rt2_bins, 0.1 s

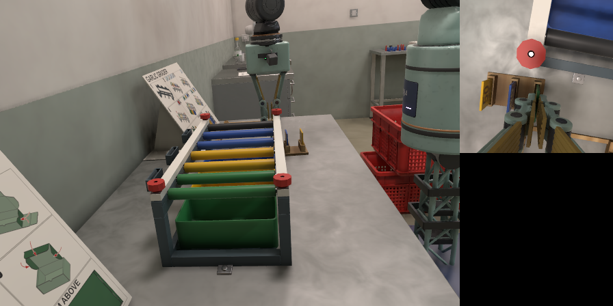R 613 249 87, 0 0 -100, 100 5 0, 3. Base. Camera 601 1302 372, 13 -94 -32, -99 -10 -9

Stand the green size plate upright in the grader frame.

0 128 129 143 128 128 128 255 128 128 128
